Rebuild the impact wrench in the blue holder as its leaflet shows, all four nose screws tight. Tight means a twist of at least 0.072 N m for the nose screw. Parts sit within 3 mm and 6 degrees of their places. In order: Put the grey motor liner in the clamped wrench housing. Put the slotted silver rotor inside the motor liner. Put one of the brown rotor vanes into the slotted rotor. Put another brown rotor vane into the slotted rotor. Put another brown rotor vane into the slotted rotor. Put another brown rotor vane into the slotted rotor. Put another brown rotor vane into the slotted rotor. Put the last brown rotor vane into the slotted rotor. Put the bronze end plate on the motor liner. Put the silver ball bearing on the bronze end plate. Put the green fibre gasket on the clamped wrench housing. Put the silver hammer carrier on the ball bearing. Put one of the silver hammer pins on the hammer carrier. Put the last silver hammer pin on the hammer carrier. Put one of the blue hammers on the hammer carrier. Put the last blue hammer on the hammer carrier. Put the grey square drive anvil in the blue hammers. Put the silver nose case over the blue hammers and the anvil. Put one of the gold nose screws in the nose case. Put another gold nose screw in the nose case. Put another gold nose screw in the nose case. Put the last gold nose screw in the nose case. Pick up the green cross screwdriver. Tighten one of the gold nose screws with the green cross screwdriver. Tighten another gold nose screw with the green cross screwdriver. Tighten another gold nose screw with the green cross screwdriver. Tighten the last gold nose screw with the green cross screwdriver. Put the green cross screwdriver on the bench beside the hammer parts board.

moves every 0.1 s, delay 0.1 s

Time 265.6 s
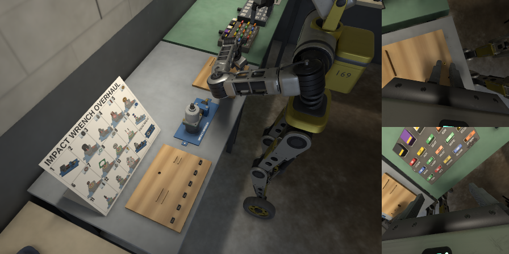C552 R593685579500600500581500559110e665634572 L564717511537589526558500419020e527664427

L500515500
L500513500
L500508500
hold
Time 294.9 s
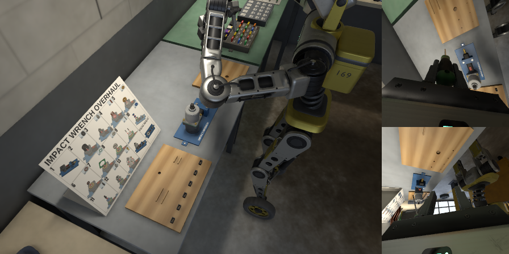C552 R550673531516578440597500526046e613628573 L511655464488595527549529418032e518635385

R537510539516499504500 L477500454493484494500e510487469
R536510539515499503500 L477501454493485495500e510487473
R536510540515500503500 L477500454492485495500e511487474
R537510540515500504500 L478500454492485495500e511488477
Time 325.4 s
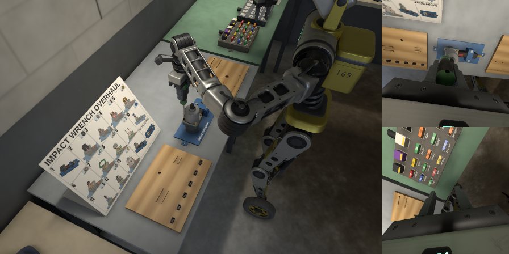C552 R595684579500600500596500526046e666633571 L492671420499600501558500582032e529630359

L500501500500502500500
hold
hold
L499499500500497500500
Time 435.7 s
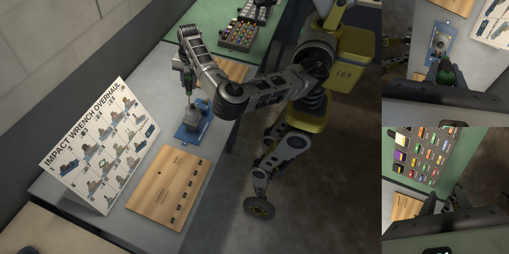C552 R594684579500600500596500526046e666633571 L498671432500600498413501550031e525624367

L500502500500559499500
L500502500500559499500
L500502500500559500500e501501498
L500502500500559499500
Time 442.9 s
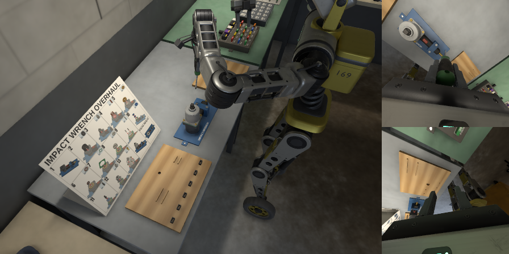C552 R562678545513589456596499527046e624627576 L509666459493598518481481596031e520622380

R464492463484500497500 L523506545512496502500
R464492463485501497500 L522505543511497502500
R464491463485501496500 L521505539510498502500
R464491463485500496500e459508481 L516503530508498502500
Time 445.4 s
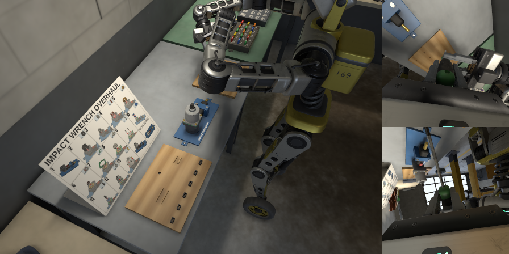C552 R523675486524542413596500527024e580643550 L523670486487591539476458588032e517625394

hold
hold
L500498499
L501490496e501493495
L503480491e503486493
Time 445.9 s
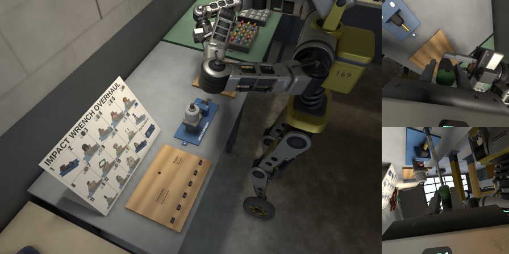C552 R523675486524542412596500526024e580643550 L523669486487591539476458588045e517623393

L505469486
L505460482
L503457480499500500500
R500500501501500500500 L501463476498500499500
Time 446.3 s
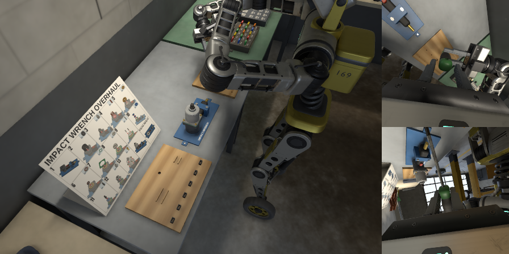C552 R523675486524542412596500526024e580643550 L525654479487591540476458588045e519616387

R498504504504501500500 L496486466496500498500
R496508509507502499500 L491510456494501498500
R494513514511504497500 L489521451494500498500
R492517519514506496500 L489522451494500498500
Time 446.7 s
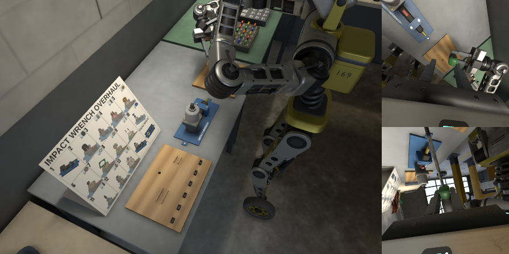C552 R522678489523548416597496524024e579641550 L522650463489594534475465590045e523619372

R491519522516507496500 L490522451493500498500e518512462
R491520522517507496500 L489522451493500498500e521511463
R491520522517507497500 L489521451494500498500
R491519522517508497500 L489521451493500498500
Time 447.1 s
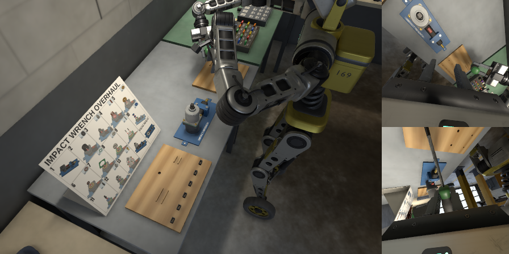C552 R518687499518567428598486511024e578637550 L518660441492596525474474593045e532625355

R491519523517509498500 L490521452493500498500
R491519523517509498500 L490521452494500498500
R491519523516509498500 L489521451493500498500
R490518523516509499500 L489521451493500498500
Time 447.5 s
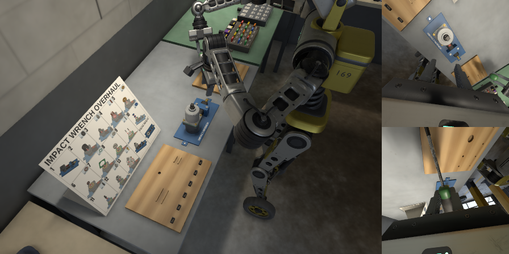C552 R514695509512583445598481494024e577634548 L513670419495599516474484595045e544630344

R490518524516510500500 L490520451494500498500
R491518523516510500500 L490520451494500498500
R491518523515510501500 L490520453493500498500
R490517524515511501500 L490519457494500498500
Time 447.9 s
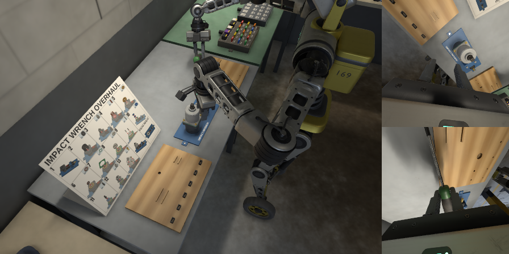C552 R510703518507592463596483477024e576633547 L509678400498600508474492596045e552632338

R491517524515511502500 L492514466495500499500
R491519523515511503500 L495509477
R492525521514510502500 L498505489498499500500
R493531518511508502500
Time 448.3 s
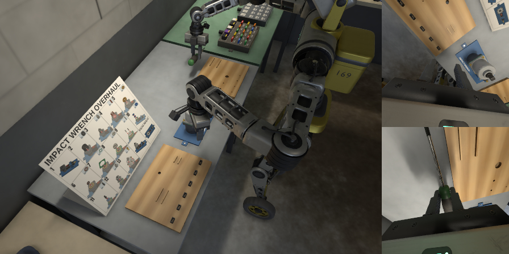C552 R506712530499599487590495456024e574634543 L505684384500600501474499596045e558633335

R496529511506505501500 L499500500
R499523504
R500512500501500500500
hold
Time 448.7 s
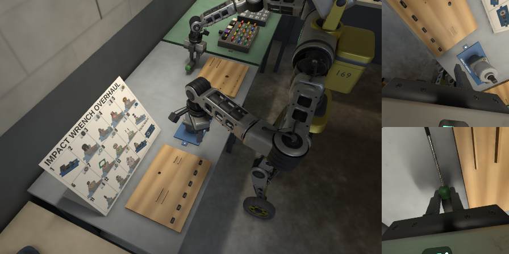C552 R504724534498600495587499451024e572641540 L505685384500600500473500596045e558633335

hold
R500500500
hold
R500504500
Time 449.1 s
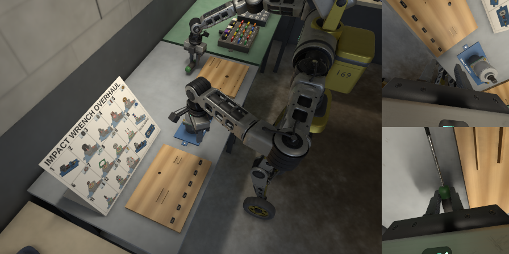C552 R504724534498600495587500451024e572641540 L505685384500600500473500596045e558633335

R500508500
R500510500501500500500
R500509501501500500515
R501506500500500500514
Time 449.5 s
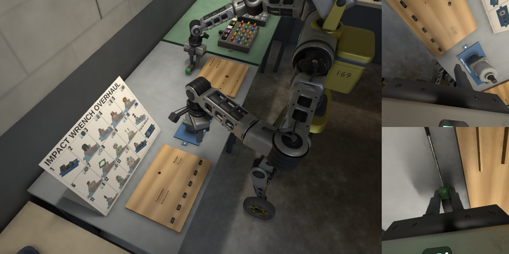C552 R504727534498600496587500451024e571644538 L505684384500600500473500596045e558633335

hold
hold
R500498500
R500490501e498489501
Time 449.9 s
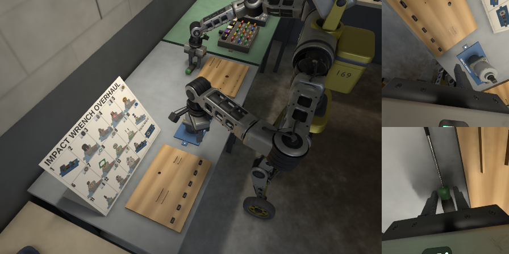C552 R504728534498600496587500451038e572644538 L505684384500600500473500596045e558633335

R501480501e501480506
R505468497e505473514
R511460494
R519460487
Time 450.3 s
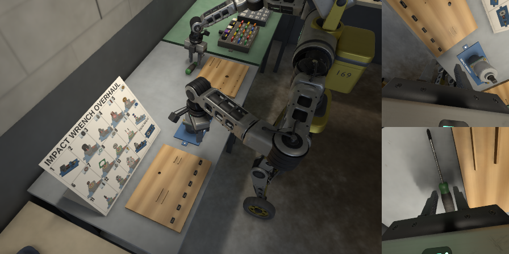C552 R506718533497600496587500451038e574632544 L505685384500600500473500596045e558632335

R527464481500500499510
R529467479
R527470481
R522477485
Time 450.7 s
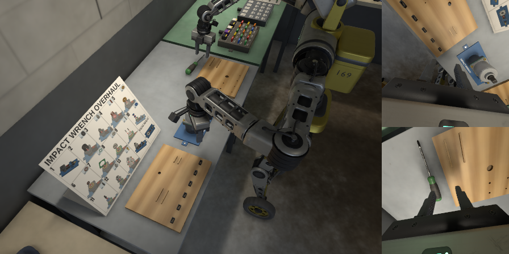C552 R517702525498600496587500451048e581616551 L505685384500600500473500596045e558632335

R515485490
R507493494 L500500500
R502498498
R500500500500500500500
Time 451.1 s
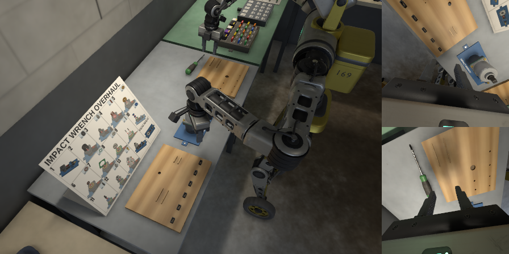C552 R523696521498600496587500451048e584612552 L505684384500600500473500596045e558632335

R500500500
hold
hold
hold
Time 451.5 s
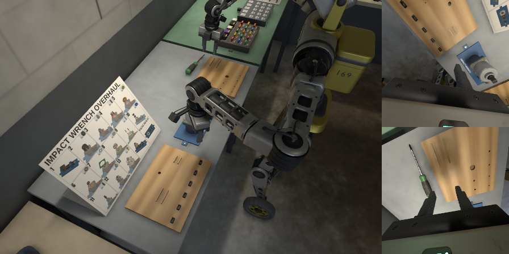C552 R523696521498600496587500451048e584612552 L505685384500600500473500596045e558632335

hold
hold
hold
hold
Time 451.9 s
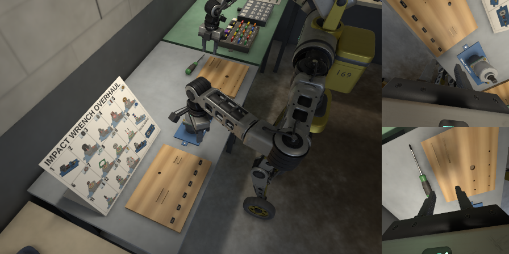C552 R523696521498600496587500451048e584612552 L505685384500600500473500596045e558632335

hold
